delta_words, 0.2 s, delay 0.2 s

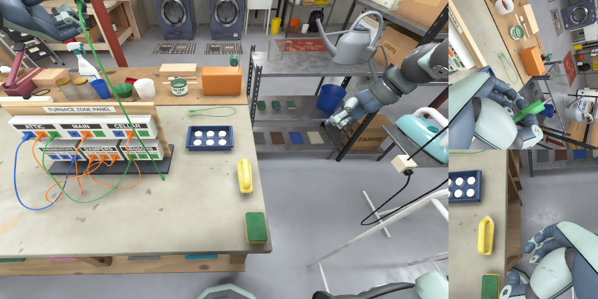R 269 325 373, -76 57 -31, 28 72 64, 20, tips 14 17 91, 14 62 92, 5 37 62, -8 34 55. L -225 71 381, 81 -10 57, 31 -76 -57, 3, tips 16 -27 90, 15 -47 92, 5 -38 53, -8 -36 47. Base. Head -8 49. Camera 676, 0 75 66, 100 0 0

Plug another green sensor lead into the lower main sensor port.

R right 0 tipaway 0 open 1t500500500i500500500m500500500r500500501 L left 15 up 1 near 31 ccw 2 close 3t501495498i501505498m500500499r500501500 B500500500
